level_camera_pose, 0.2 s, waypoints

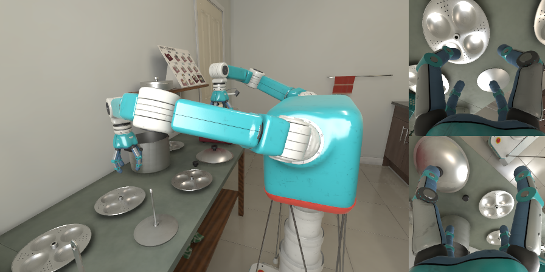R 67 201 966, 0 100 0, -50 0 -87, 126, tips 0 -73 123, 72 0 123, 0 72 123, -72 0 123. L -290 305 680, 1 100 0, 50 0 86, 75, tips 0 48 124, 40 0 124, 0 -40 124, -40 0 124. Base. Camera 467, -1 29 96, 100 5 0
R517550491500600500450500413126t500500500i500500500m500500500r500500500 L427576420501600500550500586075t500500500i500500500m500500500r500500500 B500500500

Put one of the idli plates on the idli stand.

L418587421500600500550500586057t500492500i488500500m500512500r512500500
